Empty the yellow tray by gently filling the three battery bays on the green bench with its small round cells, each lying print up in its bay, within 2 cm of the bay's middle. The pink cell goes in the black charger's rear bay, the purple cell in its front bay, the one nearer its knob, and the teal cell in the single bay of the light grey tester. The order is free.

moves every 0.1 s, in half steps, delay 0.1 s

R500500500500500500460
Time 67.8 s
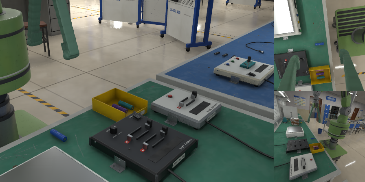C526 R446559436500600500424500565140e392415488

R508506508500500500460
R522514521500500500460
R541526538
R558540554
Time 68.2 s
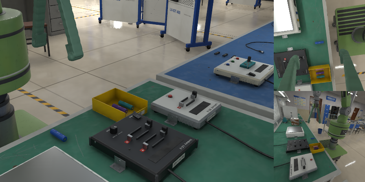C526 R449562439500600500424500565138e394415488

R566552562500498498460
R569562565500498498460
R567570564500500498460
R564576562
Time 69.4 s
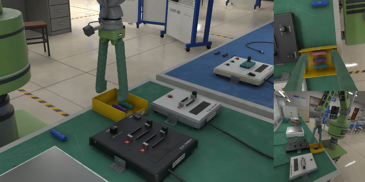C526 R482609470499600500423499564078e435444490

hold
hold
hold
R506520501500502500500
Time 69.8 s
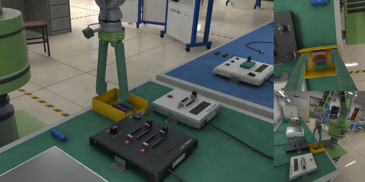C526 R483609471500600500423500564078e436444489

R509540504
R507554504500502500500
R502556502
R500548500
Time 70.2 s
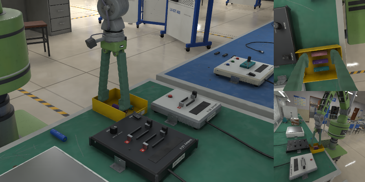C526 R484619471499600500424500565078e440450488

R500534500
R500522500
R498514500
R498508500
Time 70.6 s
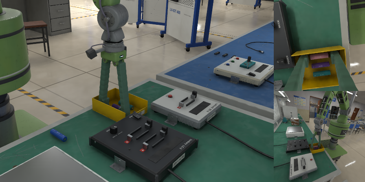C526 R484626471500600500424500565078e443456487

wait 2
R500500500
R500496500500500500490
R500496500500500500490
R498496500500500500482
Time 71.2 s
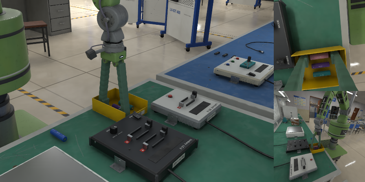C526 R484625471500600500424500565078e443456487

hold
R500500500
hold
hold
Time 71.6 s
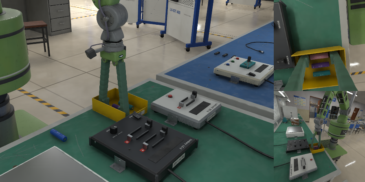C526 R484625471500600500424500565070e443456487

hold
hold
hold
R500482500
R500462500
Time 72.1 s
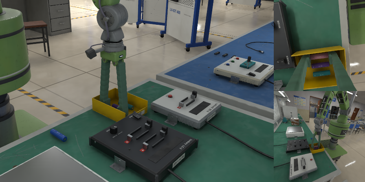C526 R484625471500600500424500565063e443456487

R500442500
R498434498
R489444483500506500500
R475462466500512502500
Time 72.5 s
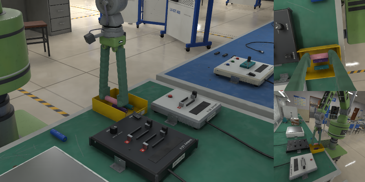C526 R483612471501600500424501565063e438447489

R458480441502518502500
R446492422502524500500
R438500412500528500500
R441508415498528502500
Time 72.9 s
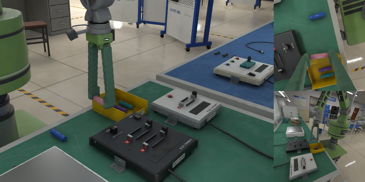C526 R473608456501600501435500576063e430443482

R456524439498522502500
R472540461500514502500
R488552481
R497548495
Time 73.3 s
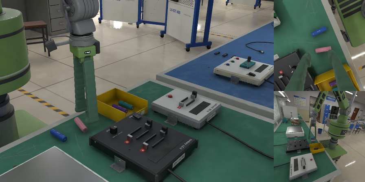C526 R464614444500600501447499585060e427446471

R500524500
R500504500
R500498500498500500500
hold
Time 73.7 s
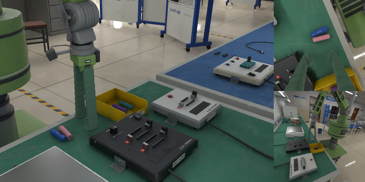C526 R464619444500600500447500585060e429450469

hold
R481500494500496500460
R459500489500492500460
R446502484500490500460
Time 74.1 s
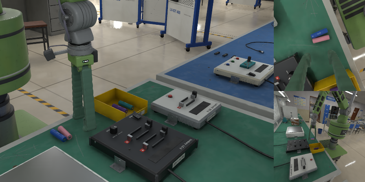C526 R461619443500600500445500584060e429450469

R442504483500490500500
R452504487500490500500
R465504490500492502460
R481506494500496502460
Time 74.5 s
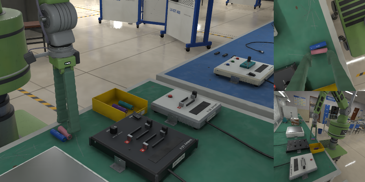C526 R450620440501600500439500579048e423448464

R488508497500498502462
R494510499
R498508500
R503504503
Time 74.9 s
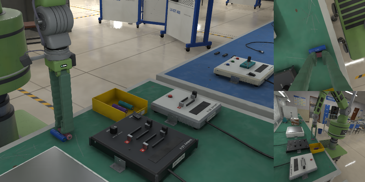C526 R448622439500600500438500578013e422449463

R508504508
R510504510
R510504508
R510504508
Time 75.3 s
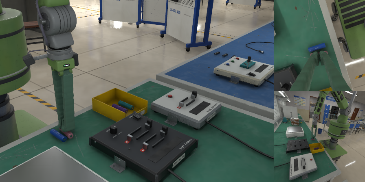C526 R450622441500600500438500579000e423449464

R510504508
R510504508
R510502508
R511504507
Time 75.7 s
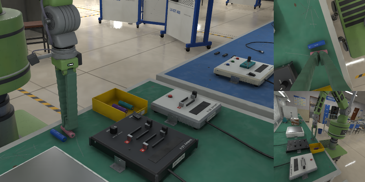C526 R452622443500600500438500579000e425449465

R509504506
R505502503
hold
R502498500
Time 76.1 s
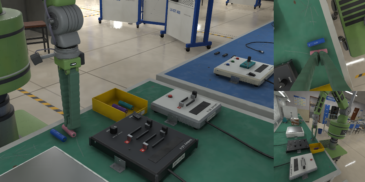C526 R453622444499600500438500579000e426449466

R502494500
R500488500
R500488500
R500494500
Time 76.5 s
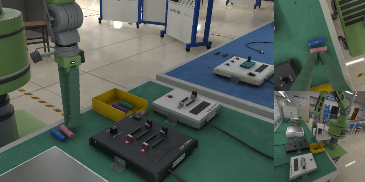C526 R453620444500600500438500579002e425448467

hold
hold
hold
hold
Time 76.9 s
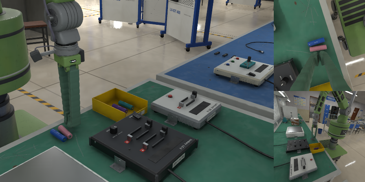C526 R453620444500600500438500579002e425448467

hold
R498500498500482500500
R497500497500460500500
R495502495500440500500
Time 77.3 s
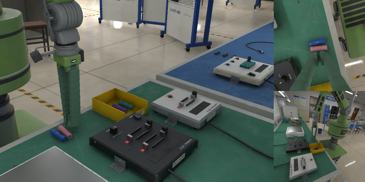C526 R453620444500600500430500572002e425448467

R493502494500426500500
R491502494500420500500
R491502494500420500500
R493502494500418500500
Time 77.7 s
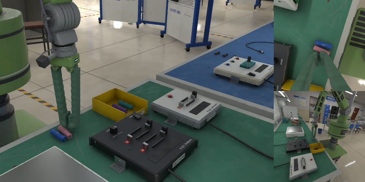C526 R451620442500600500403500523002e424448466

R493502494500418500500
R491502494500420500500
R493502494500422500500
R495502495500434500500
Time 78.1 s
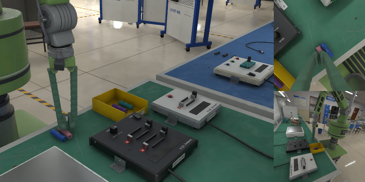C526 R450620441500600500408500462002e423448464

R495502495500452500500
R497504497500476500500
R500508500
R500508500500498500500
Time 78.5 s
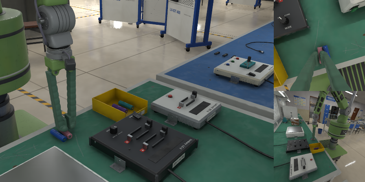C526 R449621440500600500423500436002e423448463

R500504500
hold
hold
R503502503
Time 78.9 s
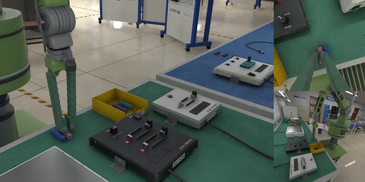C526 R449622440500600500423500436002e423449463

R507502506
R508502508
R508502508
R508504508
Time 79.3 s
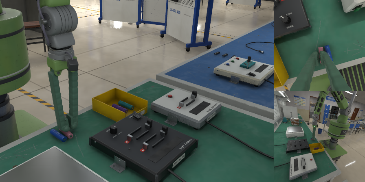C526 R450622441500600500423500436002e424449464

R508504508
R509504506
R507502506
R505502503
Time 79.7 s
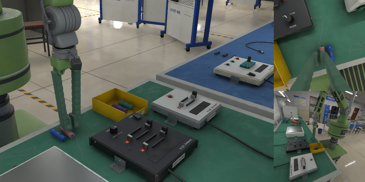C526 R452622443500600500423500436002e425449465

hold
R500496500
R500492500
hold
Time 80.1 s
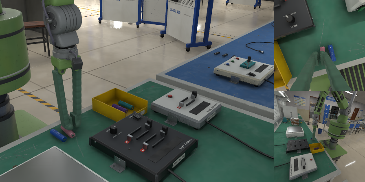C526 R453621443500600500423500436002e425449466

R500498500
hold
hold
hold
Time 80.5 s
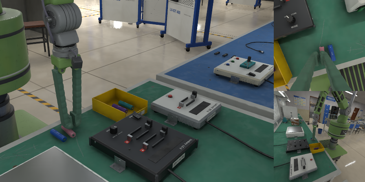C526 R453621443500600500423500436002e425448466

R493500494
R486500489
R488504491
R497508497
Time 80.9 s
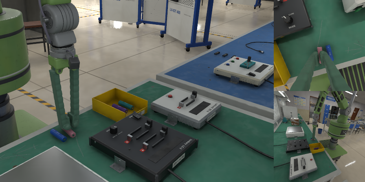C526 R451621442500600500423500436002e424448465

R500508500
R502504500
R503502503
R507500506
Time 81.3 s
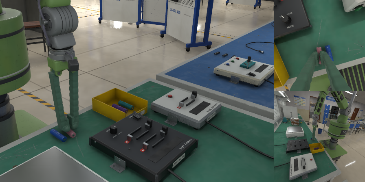C526 R451622442500600500423500436002e424449464

R509500506
R509502506
R509502506
R509502506
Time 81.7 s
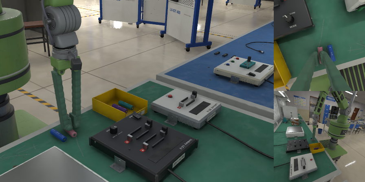C526 R452622443500600500423500436002e425449465

R509502506
R509504506
R509504506
R509504506
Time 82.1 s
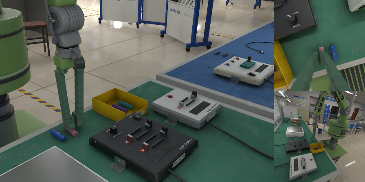C526 R454622445500600500423500436002e426449466

R509502506
R507502506
hold
hold
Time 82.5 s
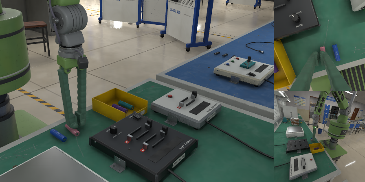C526 R456622446500600500423500436002e427449468

R500496500
R500492500
hold
R500498500
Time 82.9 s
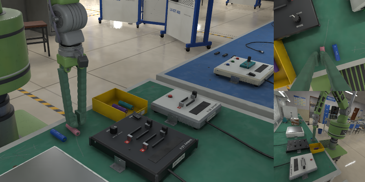C526 R456621446500600500423500436002e427449468

hold
hold
hold
R500498502500516500523
